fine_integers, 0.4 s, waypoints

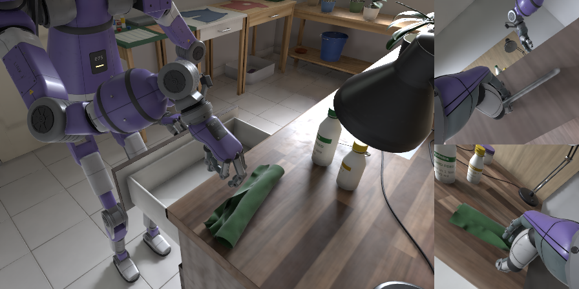R 585 -24 246, -8 1 -100, 99 13 -8, 46, tips 15 17 125, 24 77 126, 6 78 125, -10 40 66. L 231 172 57, 82 0 -58, -58 0 -82, 0, tips 15 -40 123, 22 -53 125, 6 -52 123, -10 -42 56. Base. Camera 908 -379 675, -56 58 -59, 72 69 0
58484,-2421,24642,-20319,-23088,726,4587,1495,1667,12454,2369,7746,12559,628,7763,12519,-985,3997,6625,23057,17221,5652,-16501,16462,-8544,0,1529,-4018,12276,2243,-5283,12480,601,-5226,12336,-985,-4235,5648,0,0,0

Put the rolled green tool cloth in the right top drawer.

64301,135,24090,-20029,-23447,1082,4602,1511,1615,12454,2366,7750,12557,625,7767,12515,-987,4018,6578,22945,17231,5810,-16495,16467,-8549,0,1847,-6285,11283,2086,-4128,11984,546,-4508,11908,-982,-4197,5677,7,-3,1
